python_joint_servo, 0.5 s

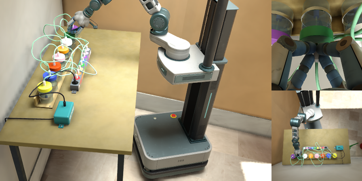R joints 61 -35 30 103 -2 8 -46, 655 -377 133, 59 -24 -77, 77 44 46, 13, tips 0 -14 155, 11 0 154, 0 18 157, -18 0 157. Torso joints 581. Base. Camera 734 1453 1049, -23 -76 -61, -97 24 6
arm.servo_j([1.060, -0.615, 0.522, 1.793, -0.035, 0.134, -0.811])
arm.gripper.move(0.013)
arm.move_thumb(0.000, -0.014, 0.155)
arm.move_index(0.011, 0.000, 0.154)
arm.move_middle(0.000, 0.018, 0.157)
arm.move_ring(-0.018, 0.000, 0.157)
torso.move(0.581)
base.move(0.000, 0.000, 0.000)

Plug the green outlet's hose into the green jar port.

arm.servo_j([1.060, -0.615, 0.528, 1.799, -0.035, 0.123, -0.811])
arm.gripper.move(0.000)
arm.move_thumb(0.000, -0.013, 0.155)
arm.move_index(0.011, 0.000, 0.153)
arm.move_middle(0.000, 0.011, 0.153)
arm.move_ring(-0.011, 0.000, 0.153)
